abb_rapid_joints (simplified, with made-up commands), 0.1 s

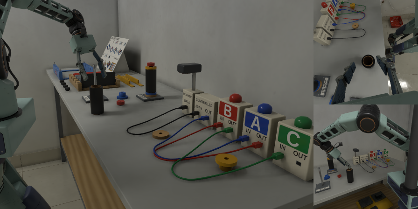R joints -100 56 -51 70 9 86 116, 289 444 1021, 29 -50 -81, -86 -50 0, 78. Torso joints 374. Base. Camera 330 -764 1244, 18 94 -29, 98 -19 0
MoveAbsJ [-99.8,56.1,-51.1,70.5,9.4,86.2,115.6], v10, fine, tool0;
g_MoveTo 77.8;
Set_torso [373.8];
Set_base [0.0,0.0,0.0];

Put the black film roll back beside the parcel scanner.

MoveAbsJ [-100.1,56.6,-50.7,72.8,9.7,83.7,115.9], v100, fine, tool0;
